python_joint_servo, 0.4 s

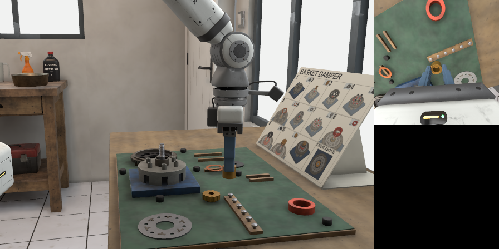R joints -14 41 94 0 44 22, 623 140 922, 0 0 -100, -14 -99 0, 27. Torso joints 539. Base. Camera 522 -593 1155, 2 98 -21, 100 -2 0
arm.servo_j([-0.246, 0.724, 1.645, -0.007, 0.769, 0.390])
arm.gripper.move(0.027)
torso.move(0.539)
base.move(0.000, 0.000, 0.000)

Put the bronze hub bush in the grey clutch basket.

arm.servo_j([-0.381, 0.579, 1.813, 0.005, 0.751, 0.573])
arm.gripper.move(0.000)
